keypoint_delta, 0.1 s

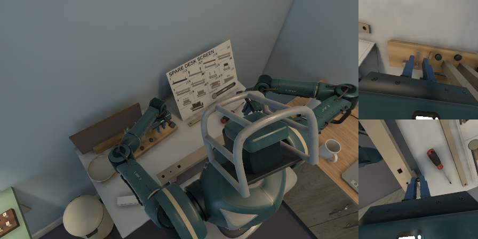R 329 1051 670, -17 98 -6, -33 0 94, 10. L -95 1133 622, 0 100 0, -81 0 -58, 23. Base. Camera 1220, 0 86 51, 100 0 0

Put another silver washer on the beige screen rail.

R504500502496500509503500490 L500500500 B500500500
